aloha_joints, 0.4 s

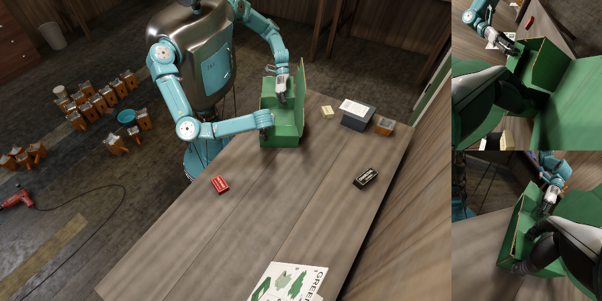R joints 57 27 -54 85 88 -80 -62, 464 -84 878, -1 4 -100, -25 97 4, 71, tips 15 5 125, 21 89 126, 4 93 125. L joints 21 49 -39 124 45 -49 -23, 420 153 850, 34 0 -94, -36 92 -14, 0, tips 15 -36 124, 21 -49 125, 4 -48 125. Torso joints 311. Base. Camera 876 -799 1804, -43 45 -79, 79 60 -9
[0.362, 0.861, -0.687, 2.161, 0.779, -0.848, -0.396, 0.00, 0.015, -0.036, 0.124, 0.021, -0.049, 0.125, 0.004, -0.048, 0.125, 0.992, 0.480, -0.939, 1.476, 1.532, -1.398, -1.088, 0.74, 0.015, 0.005, 0.125, 0.021, 0.089, 0.126, 0.004, 0.093, 0.125, 0.311, 0.000, 0.000, 0.000]

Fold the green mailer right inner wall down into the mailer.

[0.364, 0.862, -0.690, 2.151, 0.790, -0.842, -0.404, 0.00, 0.018, -0.054, 0.117, 0.019, -0.034, 0.119, 0.005, -0.043, 0.121, 1.052, 0.384, -0.969, 1.316, 1.566, -1.485, -1.276, 0.49, 0.016, 0.026, 0.123, 0.021, 0.077, 0.125, 0.004, 0.085, 0.125, 0.311, 0.000, 0.000, 0.000]
